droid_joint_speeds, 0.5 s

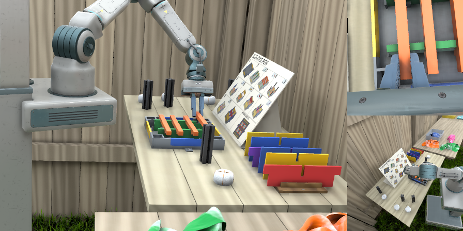R joints -36 57 -52 114 19 36 91, 480 -142 66, -19 -50 -85, -94 35 0, 15. Torso joints 544. Base. Camera -481 -1554 544, 50 82 -28, 86 -50 8

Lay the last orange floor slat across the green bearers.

[0.01, 0.07, 0.03, -0.03, 0.01, -0.01, 0.03, 1.00, 0.000, 0.000, 0.000, 0.000]
